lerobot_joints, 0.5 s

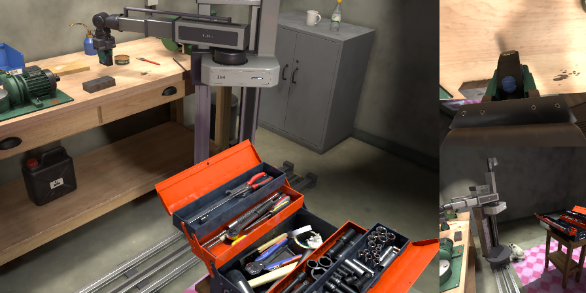R joints 107 115 115 0 -90 24, -134 -603 270, 0 0 -100, -75 66 0, 32. Torso joints 683. Base. Camera 1835 -116 950, -86 4 -51, 3 100 4
{"j1.pos": 107.0, "j2.pos": 115.3, "j3.pos": 115.3, "j4.pos": 0.0, "j5.pos": -90.1, "j6.pos": 24.3, "grip.pos": 34, "t1.pos": 683.0, "forward.pos": 0.0, "left.pos": 0.0, "turn_left.pos": 0.0}

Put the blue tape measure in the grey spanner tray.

{"j1.pos": 106.9, "j2.pos": 114.9, "j3.pos": 114.9, "j4.pos": 0.0, "j5.pos": -90.1, "j6.pos": 24.3, "grip.pos": 1, "t1.pos": 715.7, "forward.pos": 0.1, "left.pos": -0.1, "turn_left.pos": 0.0}
